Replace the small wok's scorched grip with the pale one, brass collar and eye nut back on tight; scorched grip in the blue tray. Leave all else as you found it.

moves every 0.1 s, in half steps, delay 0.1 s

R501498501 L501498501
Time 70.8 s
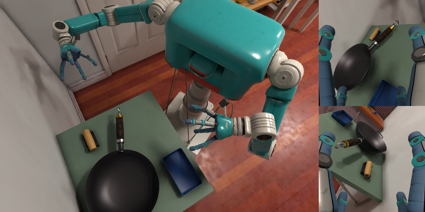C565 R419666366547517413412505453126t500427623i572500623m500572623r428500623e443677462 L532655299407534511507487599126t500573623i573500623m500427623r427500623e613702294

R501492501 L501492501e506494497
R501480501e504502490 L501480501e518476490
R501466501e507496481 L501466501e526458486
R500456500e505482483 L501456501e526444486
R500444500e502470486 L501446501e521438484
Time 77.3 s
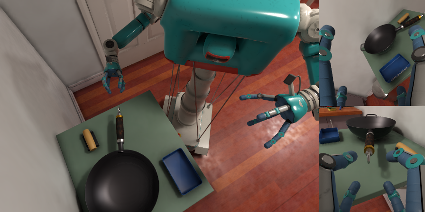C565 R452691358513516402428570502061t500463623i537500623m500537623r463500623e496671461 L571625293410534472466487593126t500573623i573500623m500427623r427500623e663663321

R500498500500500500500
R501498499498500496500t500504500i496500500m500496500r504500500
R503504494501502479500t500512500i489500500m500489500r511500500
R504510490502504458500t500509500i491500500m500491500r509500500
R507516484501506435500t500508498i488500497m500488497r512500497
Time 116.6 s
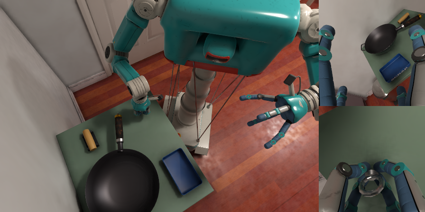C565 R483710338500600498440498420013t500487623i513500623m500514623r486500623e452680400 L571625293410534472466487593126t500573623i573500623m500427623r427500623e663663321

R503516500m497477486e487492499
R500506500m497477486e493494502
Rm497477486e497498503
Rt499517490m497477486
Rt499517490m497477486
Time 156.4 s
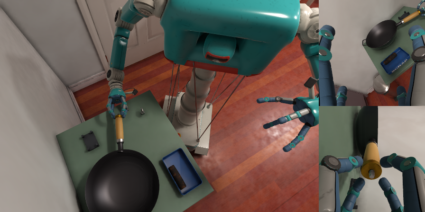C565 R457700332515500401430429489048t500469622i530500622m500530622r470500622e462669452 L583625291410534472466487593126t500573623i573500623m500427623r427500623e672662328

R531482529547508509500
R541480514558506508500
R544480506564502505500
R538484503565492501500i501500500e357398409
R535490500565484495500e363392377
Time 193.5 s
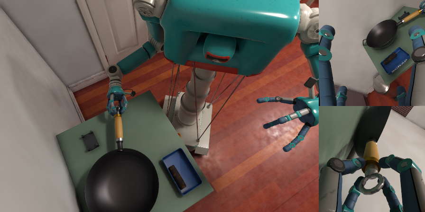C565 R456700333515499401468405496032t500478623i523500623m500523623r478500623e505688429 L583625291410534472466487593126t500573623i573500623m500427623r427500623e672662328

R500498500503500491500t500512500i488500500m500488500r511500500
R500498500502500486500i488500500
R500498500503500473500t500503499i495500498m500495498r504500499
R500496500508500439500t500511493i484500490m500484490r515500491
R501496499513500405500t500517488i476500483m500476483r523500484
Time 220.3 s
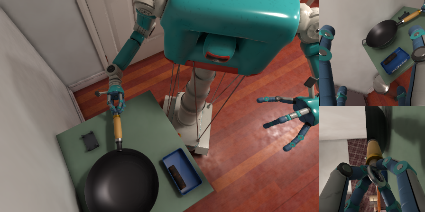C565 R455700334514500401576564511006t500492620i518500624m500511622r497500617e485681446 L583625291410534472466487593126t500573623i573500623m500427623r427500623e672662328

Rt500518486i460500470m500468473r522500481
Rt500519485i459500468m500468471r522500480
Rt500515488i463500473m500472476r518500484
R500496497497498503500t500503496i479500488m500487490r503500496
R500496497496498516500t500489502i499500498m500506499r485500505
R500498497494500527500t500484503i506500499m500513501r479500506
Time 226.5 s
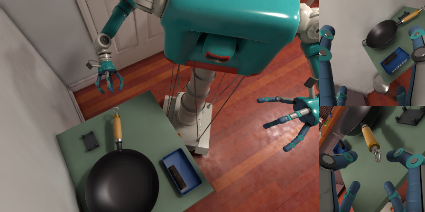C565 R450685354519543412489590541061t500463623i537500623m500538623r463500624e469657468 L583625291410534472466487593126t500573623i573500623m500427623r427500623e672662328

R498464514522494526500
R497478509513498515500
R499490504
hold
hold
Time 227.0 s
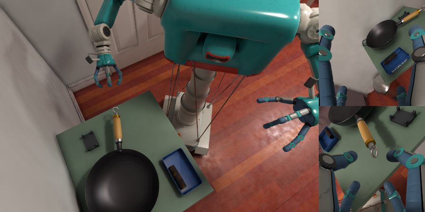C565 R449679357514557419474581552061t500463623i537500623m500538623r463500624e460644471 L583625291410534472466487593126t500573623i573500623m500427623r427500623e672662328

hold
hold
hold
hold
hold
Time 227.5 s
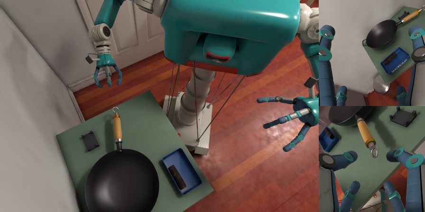C565 R449679357514557419474581552061t500463623i537500623m500538623r463500624e460645471 L583625291410534472466487593126t500573623i573500623m500427623r427500623e672662328

hold
hold
hold
hold
hold
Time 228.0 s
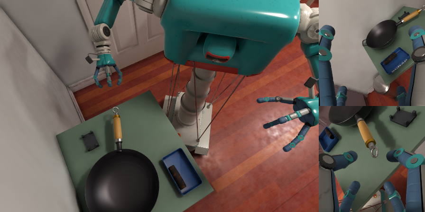C565 R449679357514557419474581552061t500463623i537500623m500538623r463500624e460645471 L583625291410534472466487593126t500573623i573500623m500427623r427500623e672662328

done
